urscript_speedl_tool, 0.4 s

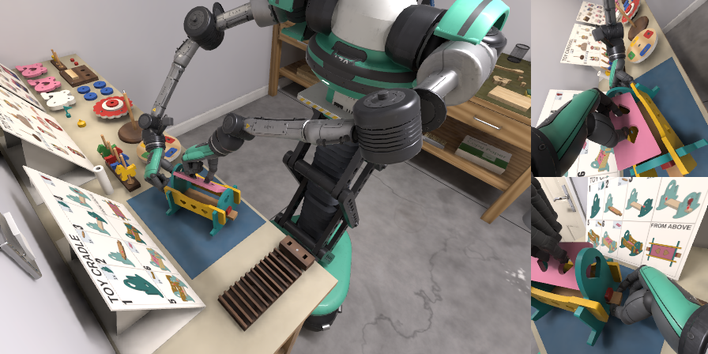R -233 702 611, 64 70 -31, -44 0 -90, 11, tips 16 29 124, 16 65 125, 7 45 62, -10 43 56, -22 42 51. L -143 603 566, -11 96 -24, 91 0 -42, 11, tips 15 -29 124, 15 -65 125, 7 -45 63, -10 -43 57, -22 -42 52. Base. Camera 747, 4 72 70, 100 -6 0

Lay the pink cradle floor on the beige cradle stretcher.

speedl(in_tool([0.000, 0.000, 0.000, 0.00, 0.00, 0.00]), a=5) # right
rq_move(255) # right
set_thumb([0.000, 0.000, 0.000]) # right
set_index([0.000, 0.000, 0.000]) # right
set_middle([0.000, 0.000, 0.000]) # right
set_ring([0.000, 0.000, 0.000]) # right
set_little([0.000, 0.000, 0.000]) # right
speedl(in_tool([0.025, 0.001, 0.080, 0.00, 0.00, 0.00]), a=5) # left
rq_move(255) # left
set_thumb([0.000, 0.000, 0.000]) # left
set_index([0.000, 0.000, 0.000]) # left
set_middle([0.000, 0.000, 0.000]) # left
set_ring([0.000, 0.000, 0.000]) # left
set_little([0.000, 0.000, 0.000]) # left
set_base([0.000, 0.000, 0.000])
